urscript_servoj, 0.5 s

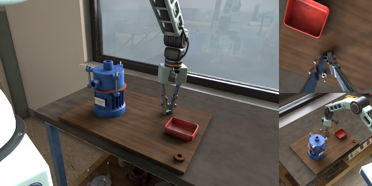R joints -13 64 0 71 1 44 -41, 629 132 34, 1 0 -100, -79 61 -1, 17. Torso joints 438. Base. Camera 58 -273 423, 64 64 -42, 72 -69 4
servoj([-0.2184, 1.1234, -0.0049, 1.2334, 0.0095, 0.7743, -0.7090])
rq_move(224)
set_torso([0.438])
set_base([0.000, 0.000, 0.0000])

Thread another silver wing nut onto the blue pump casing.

servoj([-0.2184, 1.1102, -0.0048, 1.2407, 0.0094, 0.7794, -0.7085])
rq_move(240)
